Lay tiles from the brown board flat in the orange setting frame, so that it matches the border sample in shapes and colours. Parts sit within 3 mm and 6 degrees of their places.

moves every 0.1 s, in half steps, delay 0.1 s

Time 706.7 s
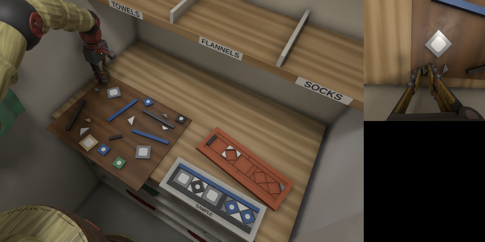C556 R424702442500600500457500410020e421575353

hold
hold
hold
hold
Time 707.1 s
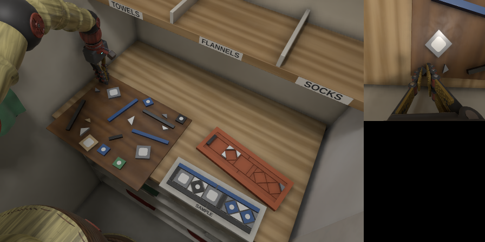C556 R424703442500600500457500410012e421575353

R500494497500500500497
hold
hold
hold
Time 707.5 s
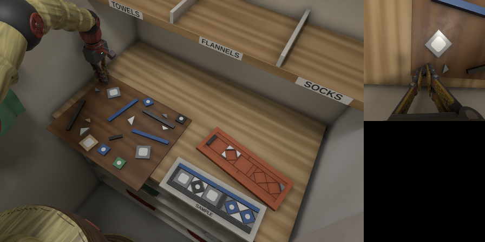C556 R424702442500600500457500410011e421575353

R502486496
R503472495
R517460483501504502500
R536458468501508502500
R566468448500514500500
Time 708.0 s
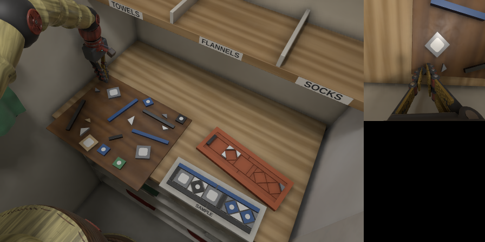C556 R426697440500600500455500411011e424568350

R589482432499518498500
R603496421500520500500
R606496418500522500500
R607496415499522498500
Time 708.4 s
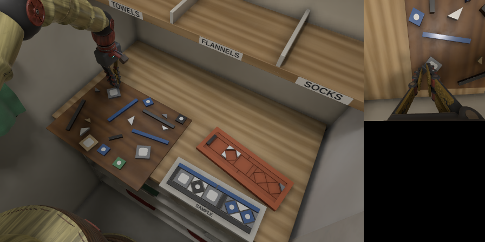C556 R445695426500600501444500417011e434558342

R605496417499522498500
R605496417497522500500
R608496417497522500500
R608496417499522498500
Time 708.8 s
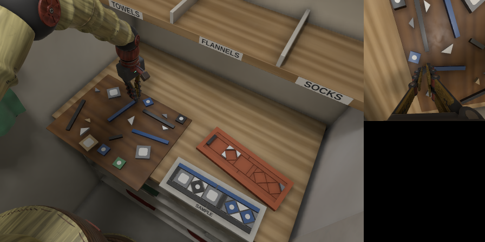C556 R468694409499600500431500428011e447552334

R606496418499522498500
R606496418499522498500
R608498417499522498500
R608498417499522498500
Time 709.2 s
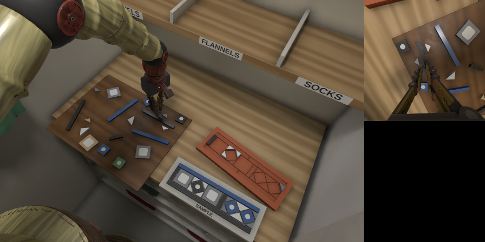C556 R491695392499600500420500440011e459549325

R606496418499522498500
R608496420499522498500
R608496420499522498500
R608498417499522498500
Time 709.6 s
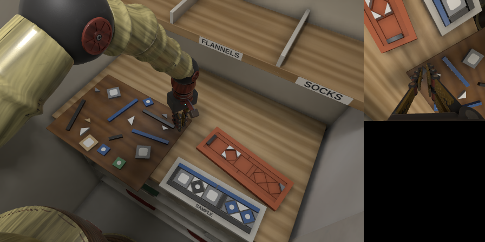C556 R514694375499600500411500454011e471548316

R608498417499522498500
R608496420499522498500
R608496420499522498500
R608496420499522498500
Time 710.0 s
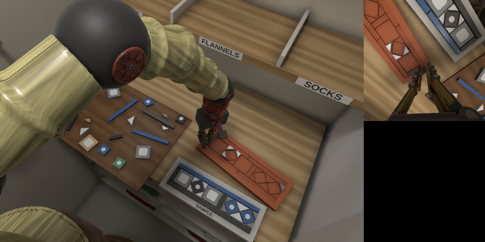C556 R537695357499600500405499469011e483550307

R606498421499522498500
R604498422499522498500
R599500425500522497500
R585502436500518497500
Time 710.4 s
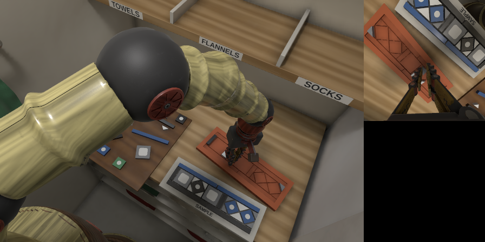C556 R560695340499600500401499485011e495555297

R565506450499514498500
R542506469499510498500
R520504484
R506502495
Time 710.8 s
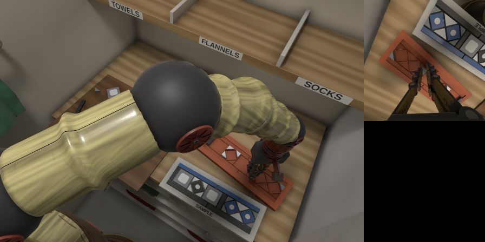C556 R572697331499600501400499495011e501559293

R499500498
R497498500499500498500
hold
hold
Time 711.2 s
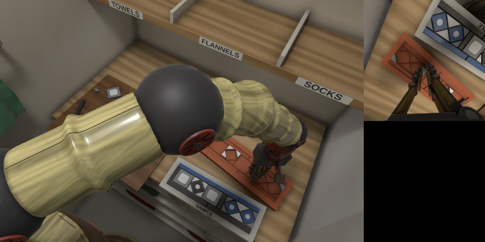C556 R573697330500600500400500495011e501560294

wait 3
R493496501
hold
hold
R497496500
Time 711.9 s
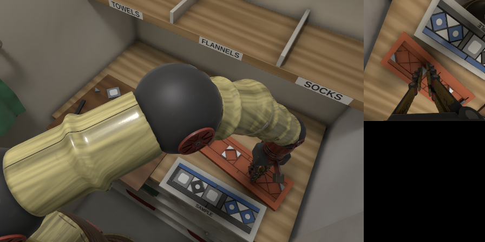C556 R572697331500600500400500495011e501559294

hold
R497498500
R497504500
R499512498500502500500
R499514498
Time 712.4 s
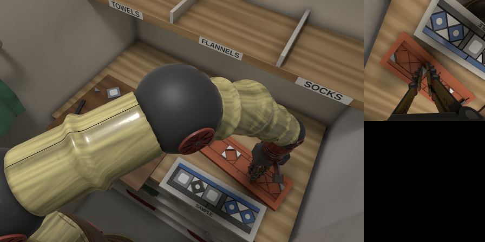C556 R573699331500600500400500495011e501561294

R499512498
R497504500
hold
hold
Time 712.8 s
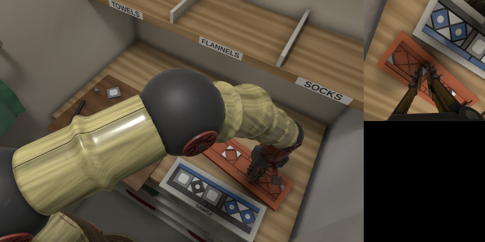C556 R573701331500600500400500496011e502562294

hold
R499496498500500500505
hold
hold
hold
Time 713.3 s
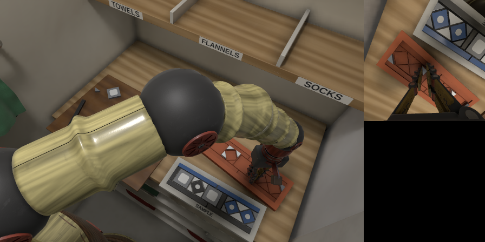C556 R573701331499600500400499496012e502562294

hold
hold
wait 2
R497488500
R493476501
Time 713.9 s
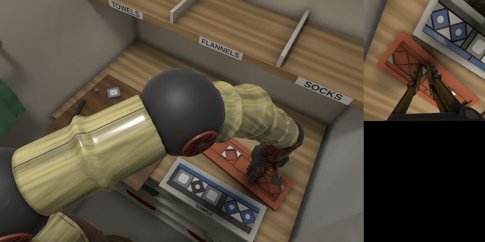C556 R573701331499600500400499496016e502562294

R479466509502496499500
R459466523502494499504
R429474543500490500500
R405484557498486501500
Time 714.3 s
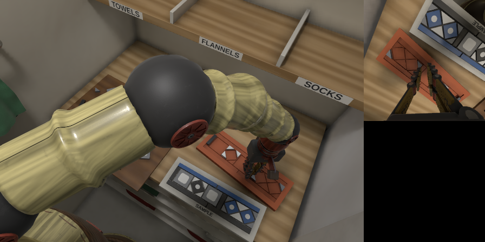C556 R565695336500600501400500491016e496555296

R391494566500484500500
R387498567500482500500
R385496568500482500500
R385496568501482502500
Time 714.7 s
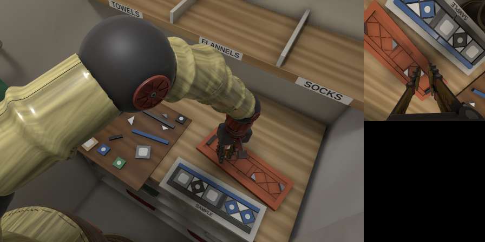C556 R541695350501600500402501479020e484549304

R386496570501482502500
R388496568500482503500
R388496568500482503500
R386496570501482502500
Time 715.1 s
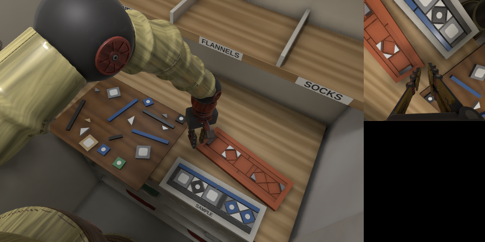C556 R517695365500600499406500466020e471546312

R386496570501484502500
R388496568501484502500
R387498567501482502500
R388498568501482502500
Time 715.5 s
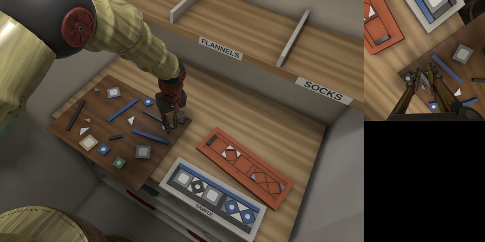C556 R493694380501600500411501454020e458545320

R388498568501482502500
R388498568501482502500
R391496569501482502500
R391494569503482503500
